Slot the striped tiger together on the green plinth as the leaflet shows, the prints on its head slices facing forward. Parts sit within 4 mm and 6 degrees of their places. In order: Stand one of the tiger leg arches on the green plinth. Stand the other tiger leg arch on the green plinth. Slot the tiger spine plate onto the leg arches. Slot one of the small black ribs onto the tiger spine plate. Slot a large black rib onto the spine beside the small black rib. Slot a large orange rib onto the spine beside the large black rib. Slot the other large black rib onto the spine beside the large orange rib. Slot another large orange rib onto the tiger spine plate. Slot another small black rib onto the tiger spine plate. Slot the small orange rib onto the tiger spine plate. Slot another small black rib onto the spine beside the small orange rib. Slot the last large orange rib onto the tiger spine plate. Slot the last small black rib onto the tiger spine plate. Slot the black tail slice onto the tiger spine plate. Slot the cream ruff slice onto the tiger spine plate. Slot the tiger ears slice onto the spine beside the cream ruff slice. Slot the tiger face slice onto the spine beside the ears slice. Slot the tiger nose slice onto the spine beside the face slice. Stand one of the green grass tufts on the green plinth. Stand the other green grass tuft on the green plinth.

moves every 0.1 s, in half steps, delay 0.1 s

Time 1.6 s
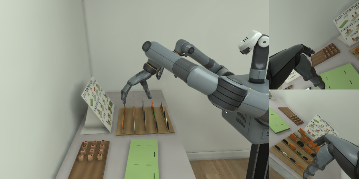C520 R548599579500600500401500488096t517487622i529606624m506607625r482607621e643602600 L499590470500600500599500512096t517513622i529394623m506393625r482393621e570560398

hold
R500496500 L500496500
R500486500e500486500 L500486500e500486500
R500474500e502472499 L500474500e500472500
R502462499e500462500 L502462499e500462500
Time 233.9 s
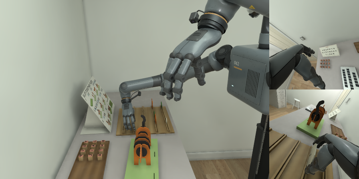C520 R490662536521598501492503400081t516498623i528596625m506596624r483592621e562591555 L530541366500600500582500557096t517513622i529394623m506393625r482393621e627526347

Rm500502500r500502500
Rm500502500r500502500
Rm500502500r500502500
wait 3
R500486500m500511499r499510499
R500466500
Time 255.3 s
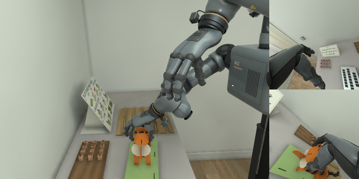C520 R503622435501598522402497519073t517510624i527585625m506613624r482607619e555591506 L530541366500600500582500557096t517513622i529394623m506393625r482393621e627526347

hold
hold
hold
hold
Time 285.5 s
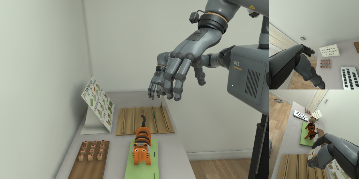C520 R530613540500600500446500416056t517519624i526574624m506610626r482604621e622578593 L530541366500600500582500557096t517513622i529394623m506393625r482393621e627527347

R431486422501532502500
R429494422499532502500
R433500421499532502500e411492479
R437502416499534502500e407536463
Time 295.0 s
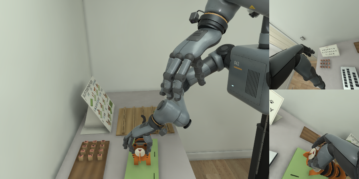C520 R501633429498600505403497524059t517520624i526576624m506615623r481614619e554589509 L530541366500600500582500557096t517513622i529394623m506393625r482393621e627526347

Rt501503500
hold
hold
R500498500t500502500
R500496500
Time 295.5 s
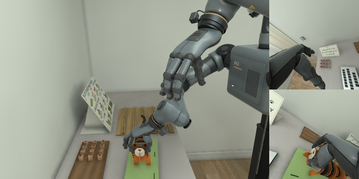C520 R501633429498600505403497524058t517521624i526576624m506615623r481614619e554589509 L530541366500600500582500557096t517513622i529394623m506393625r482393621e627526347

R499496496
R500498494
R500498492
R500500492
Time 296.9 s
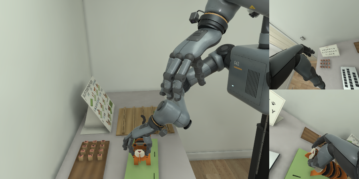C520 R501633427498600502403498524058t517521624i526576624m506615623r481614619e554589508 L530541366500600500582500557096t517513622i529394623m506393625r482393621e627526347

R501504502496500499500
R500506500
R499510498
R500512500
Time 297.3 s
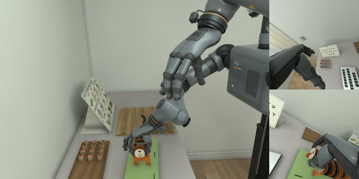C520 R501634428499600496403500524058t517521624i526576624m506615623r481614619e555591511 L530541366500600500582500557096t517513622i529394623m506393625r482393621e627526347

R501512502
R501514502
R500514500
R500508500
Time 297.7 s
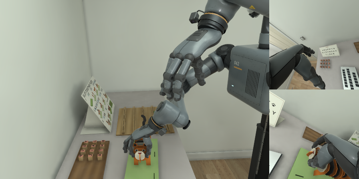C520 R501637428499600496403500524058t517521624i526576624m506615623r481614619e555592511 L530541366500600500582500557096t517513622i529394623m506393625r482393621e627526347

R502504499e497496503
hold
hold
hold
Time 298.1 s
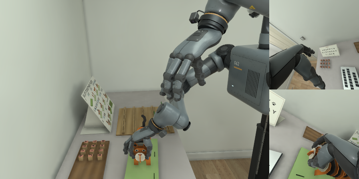C520 R501638428499600496403500524058t517521624i526576624m506615623r481614619e555592511 L530541366500600500582500557096t517513622i529394623m506393625r482393621e627527347

hold
hold
hold
Rt500501500i500499500
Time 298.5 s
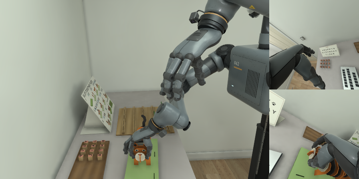C520 R501638428499600496403500524058t517521624i526576624m506615623r481614619e555592511 L530541366500600500582500557096t517513622i529394623m506393625r482393621e627527347

hold
Rt500499500i500501500
Rt500498500i500502500
Rt500498500i500503500
Rt500497500i500503500
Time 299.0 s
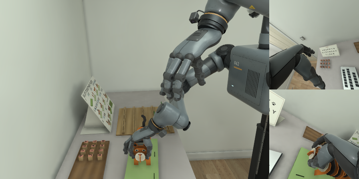C520 R501638428499600496403500524060t517520624i526577624m506615623r481614619e555592511 L530541366500600500582500557096t517513622i529394623m506393625r482393621e627527347

Rt500486500i501512500m500496501r500497501
Rt500478500i502519500m500494501r500495502
Rt500476499i502521500m500494501r500495502
Rt500481498i502516499r500496501
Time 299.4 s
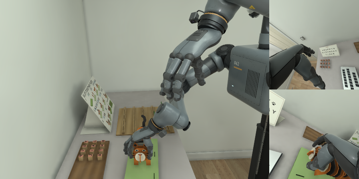C520 R501638428499600496403500524078t517507624i527590625m506612624r482611620e555592511 L530541366500600500582500557096t517513622i529394623m506393625r482393621e627527347

Rm500498501
Rm500498500
Rt500498499
hold
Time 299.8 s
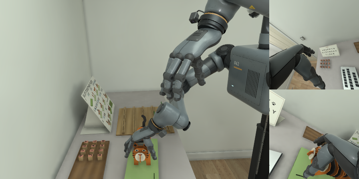C520 R501638428499600496403500524096t517488622i529606624m506608625r482607621e555592511 L530541366500600500582500557096t517513622i529394623m506393625r482393621e627527347

Rt500499500
hold
hold
hold
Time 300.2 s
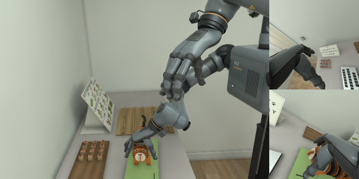C520 R501638428499600496403500524096t517487622i529606624m506607624r482607621e555592511 L530541366500600500582500557096t517513622i529394623m506393625r482393621e627527347

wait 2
R500496500
R500482500
R500464500
R500444500
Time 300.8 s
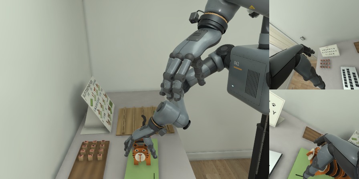C520 R501636428499600496403500524096t517487622i529606624m506607624r482607621e555591511 L530541366500600500582500557096t517513622i529394623m506393625r482393621e627527347

R500432500
R500432500
R500444500
R500468500e492482500
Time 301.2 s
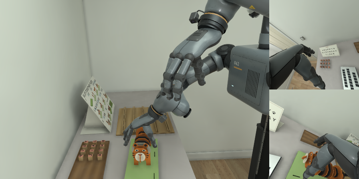C520 R501622428499600496403500524096t517487622i529606624m506607624r482607621e553588511 L530541366500600500582500557096t517513622i529394623m506393625r482393621e627527347

hold
hold
R500500500
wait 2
Rt500507502i500501500m500491501r501494501
Rt499514502i500495501m500486501r501486503
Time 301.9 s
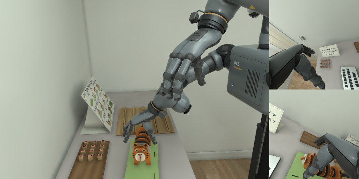C520 R501619428499600496403500524096t517487622i529606624m506607624r482607621e552585511 L530541366500600500582500557096t517513622i529394623m506393625r482393621e627527347

Rt498527504i499486504m500486501r501486503
Rt498531502i499489503m500486500r501486502
Rt500529500m500486499r501486501
Rt502526497i500498500m500487498r501486500
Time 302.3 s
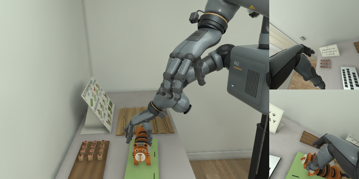C520 R501619428499600496403500524063t515512626i528594627m506590626r483592624e552585511 L530541366500600500582500557096t517513622i529394623m506393625r482393621e627527347

Rm500487497r501486499
Rt501509499i500497501m500487497r501487498
Ri499494500m500488496r501487497
Rm500488495r501487497
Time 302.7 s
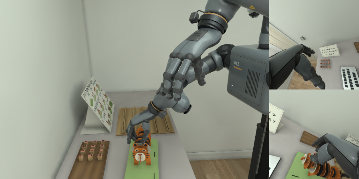C520 R501619428499600496403500524028t517537623i528591627m506573622r485573623e552585511 L530541366500600500582500557096t517513622i529394623m506393625r482393621e627527347

Ri500496500m500488495r501487496
Ri499495500m500489494r501488495
R501498504m500492496r501491496
R500496516m500492495r501491496
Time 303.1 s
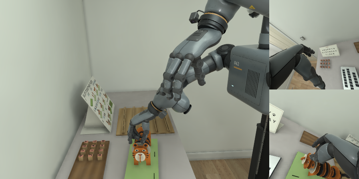C520 R501619428499600496403500524016t517538624i527584628m506557616r487557618e552585511 L530541366500600500582500557096t517513622i529394623m506393625r482393621e627527347

R501494533i500498500m500493495r501492495
R502490562501500502500m500493495r501492495
R505484586501502502500i500498499m500493494r501492495
R505476600501502502500m500493494r501493494
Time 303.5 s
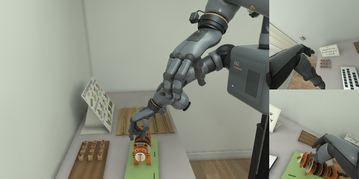C520 R502618435498600496403499524009t517539624i527580627m506548610r487546612e551587518 L530541366500600500582500557096t517513622i529394623m506393625r482393621e627527347

R505472602501502504500i500498500m500494494r501493494e511500592
R505468602501502504500i500497499m500494493r500493494e515494593
R505466600501502502500m500494493r500494494e521492590
R505468602501502502500i500498499m500495493r500494493e526492588
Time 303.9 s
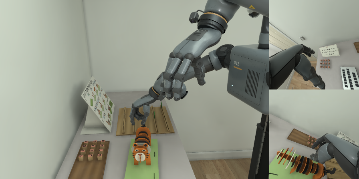C520 R502612457495600496403496526005t517538624i526577627m506541603r488537605e554588538 L530541366500600500582500557096t517513622i529394623m506393625r482393621e627526347

R505472602501504504500i500497499m500495493r500494493e532488587
R506476604i500496499m500495493r500495493
R506480604501502502500m500495493r500495493
R504486607501502504500m500495493r500496493
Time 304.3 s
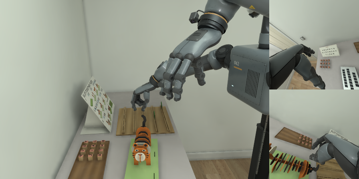C520 R503606479493600496404494528002t518537624i526573625m506538599r489529596e561585557 L530541366500600500582500557096t517513622i529394623m506393625r482393621e627526347

R504492607501502504500m500495493r500497494
R506496606501502504500m500496493r500499495
R506500604m500496493r500500496e577460576
R504500607501504502500m500496493r500500497
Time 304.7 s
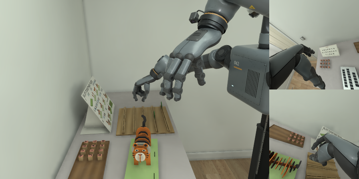C520 R504604503490599496405491529000t518537624i526572625m506535595r489525588e575581576 L530541366500600500582500557096t517513622i529394623m506393625r482393621e627526347

R504500605501504504500m500496493r500500497
R505500594m500496493r500500497
R505500578r500500497
R502500551m500498494r500500497
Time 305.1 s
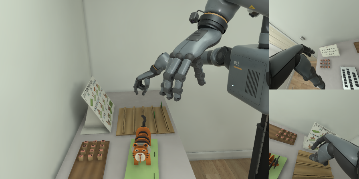C520 R505604525488599497405489531000t518537624i526572625m506533591r489525583e593571589 L530541366500600500582500557096t517513622i529394623m506393625r482393621e627526347

R500500529r500501497
R499500513m500498495r500501497
R499500504m500499495r500501497
R500498500501500502500m500499495r500501497
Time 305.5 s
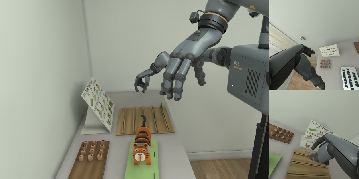C520 R505604533488599497405489531000t518537624i526572625m506532588r488526579e599567592 L530541366500600500582500557096t517513622i529394623m506393625r482393621e627526347

Rm500499495r500501497
Rm500499495r500501497
Rr500501497
Rm500500496
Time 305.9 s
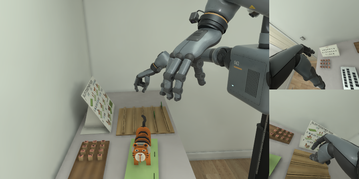C520 R505604533487599497406488531000t518538624i526572625m506532584r488527575e600567592 L530541366500600500582500557096t517513622i529394623m506393625r482393621e627526347

Rm500500496r500501498 B496500500
Rm500500496r500501498 B483500500
Rm500500496r500501498 B468500500
R513494503r500501498 B458500500
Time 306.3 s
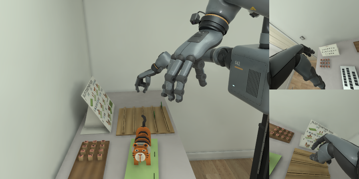C520 R508605533488599497405489531000t517538624i526572625m506533580r488529572e602567592 L532542367501600500582499557096t517513622i529394623m506393625r482393621e630526347

Rm500501497r500501498 B456500500
Rm500501497r500502498 B464500500
Rm500501497r500502498 B480500500
Rm500501497r500502498
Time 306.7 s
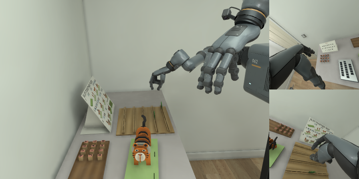C520 R529603537486599497406487531000t517538624i526572625m506534577r488531569e620567595 L554540371499600500582501557096t517513622i529394623m506393625r482393621e647526351

Rm500501497r500501498
Rm500501497r500501497
Rm500501497r500502498
Rr500502498
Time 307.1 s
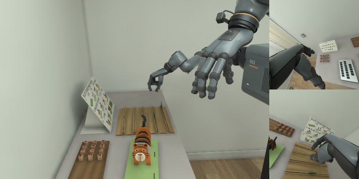C520 R525605536487599497405489531000t517538624i526572625m506535574r488532566e621567596 L549542370501600500582499557096t517513622i529394623m506393625r482393621e648526351

Rr500502498
hold
hold
hold
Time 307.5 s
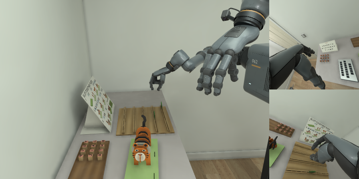C520 R527604537487599497406488531000t517538624i526572625m506536573r487535564e621567596 L552541370500600500582500557096t517513622i529394623m506393625r482393621e648526351

R501502502
R505508509
R500516521501502502500
R483528542499504504500
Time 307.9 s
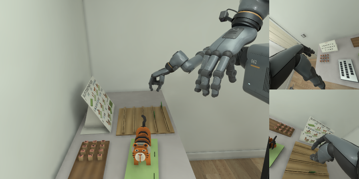C520 R526605538487599497406488531000t517538624i526572625m506536573r487535564e622567596 L552541370500600500582500557096t517513622i529394623m506393625r482393621e648526351

R468534563500504508500
R455526577501506510500
R454516583501508510500
R486520585499508511500
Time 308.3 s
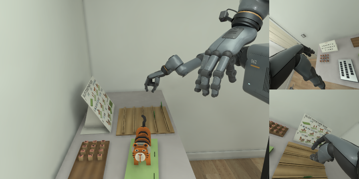C520 R518611552481598498408483535000t517538624i526572625m506536573r487535564e626569597 L551541370500600500582500557096t517513622i529394623m506393625r482393621e648526351

R522532581499506513500
R543552567501506512500e578528503
R547572551501508510500e574542496
R536590534500506508500e555554487
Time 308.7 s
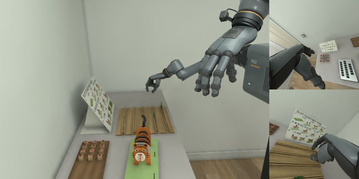C520 R523620568473596499411476539000t517538624i526572625m506536573r487535564e638574598 L552541370500600500582500557096t517513622i529394623m506393625r482393621e648526351

R522602521e535558482
R511604511e517558479
R505596505e508558477
R502574501e502546479
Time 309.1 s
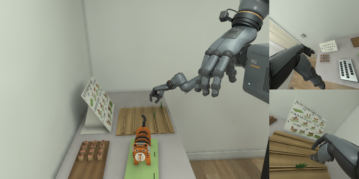C520 R527642573471596499413473541000t517538624i526572625m506536573r487535564e647585594 L551541370500600500582500557096t517513622i529394623m506393625r482393621e648526351

R502548499e500530485
R502524499
hold
hold
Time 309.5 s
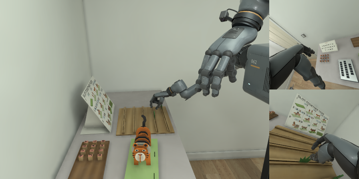C520 R528651573470596499413473541000t517538624i526572625m506536573r487535564e647593591 L551541370500600500582500557096t517513622i529394623m506393625r482393621e648526351

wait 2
R501518502
R501536502500502500500
R500546500
R500548500
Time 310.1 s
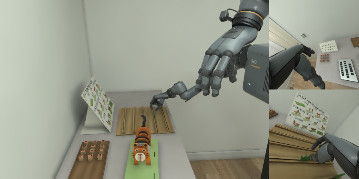C520 R528655573471596500413473541000t517538624i526572625m506536573r487535564e647595589 L552541370500600500582500557096t517513622i529394623m506393625r482393621e648526351

R502542499
R500528500
R500514500
hold
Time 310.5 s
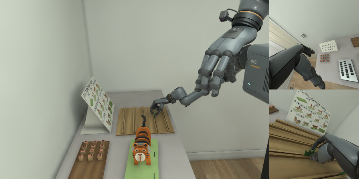C520 R528663573471596500413473542000t517538624i526572625m506536573r487535564e647601586 L551541370500600500582500557096t517513622i529394623m506393625r482393621e648526351

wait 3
Rt502510496i500495500
hold
Ri500495500
Ri500495500
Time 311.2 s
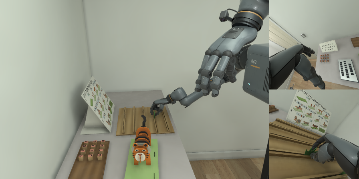C520 R528664573471596500413473542000t518545621i525568625m506536573r487535564e647601585 L551541370500600500582500557096t517513622i529394623m506393625r482393621e648526351

Ri500495500
Ri500495500
Rt500502499i500495500
Rt501503499
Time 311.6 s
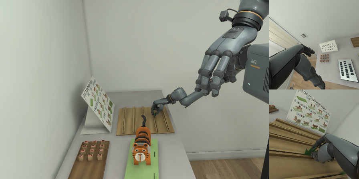C520 R528664573471596500413473542000t519547620i525563625m506536573r487535564e647601585 L551541370500600500582500557096t517513622i529394623m506393625r482393621e648526351

Ri500495500
Rt501504499
Rt501505498
Rt502506498i499494499
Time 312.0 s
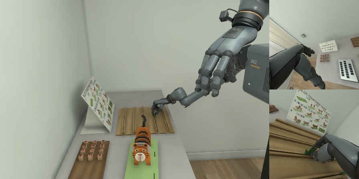C520 R528664573470596500413473542000t519547621i525561626m506536573r487535564e647601586 L551541370500600500582500557096t517513622i529394623m506393625r482393621e648526351

R500500500
R500488500e498486509
R500470500
R500442500
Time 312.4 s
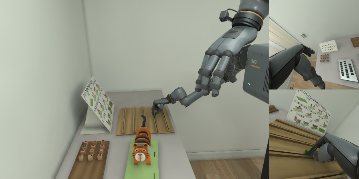C520 R528663573470596500413473542000t519547621i525560626m506536573r487535564e647600586 L551541370500600500582500557096t517513622i529394623m506393625r482393621e648526351

R499418498
R498402494e496442532
R499398488e494438531
R499394480e490442525
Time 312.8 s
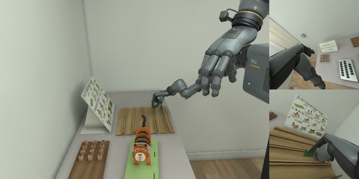C520 R528646573470595500413473542000t519547621i525561626m506536573r487535564e647591592 L551541370500600500582500557096t517513622i529394623m506393625r482393621e648526351

R497398474e485446521
R494402462e478452517
R491406453e468462511
R489416437e454470506
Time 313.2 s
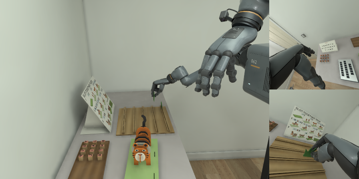C520 R527624567470595500413473542000t519547621i525561626m506536573r487535564e644579597 L551541370500600500582500557096t517513622i529394623m506393625r482393621e648526351

R487430423
R484450413
R482468405
R483486401499502502500
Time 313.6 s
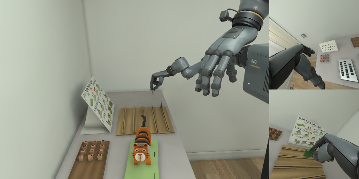C520 R524609551470595500413473542000t519547621i525561626m506536573r487535564e632574597 L552541370500600500582500557096t517513622i529394623m506393625r482393621e648526351

R484498398498502507500
R485504394496502509500
R489508393496502509500
R493510392496502509500e431556438
